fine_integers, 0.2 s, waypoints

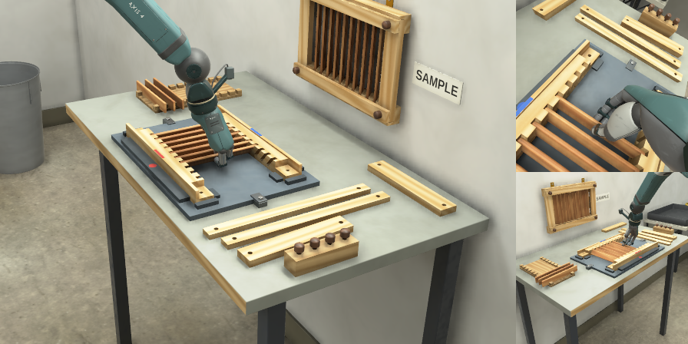R 658 -193 29, 26 53 -81, 1 -84 -54, 5, tips 14 37 125, 21 58 125, 4 57 125. Base. Camera -55 -1528 763, 46 76 -46, 86 -51 1
65754,-19313,2920,-25459,838,-3403,528,1357,3704,12490,2141,5772,12522,400,5693,12525,0,0,0

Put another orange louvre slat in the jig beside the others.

65805,-19400,2931,-25564,796,-3270,1217,1368,3427,12474,2145,6067,12513,400,5986,12518,-15,0,-5
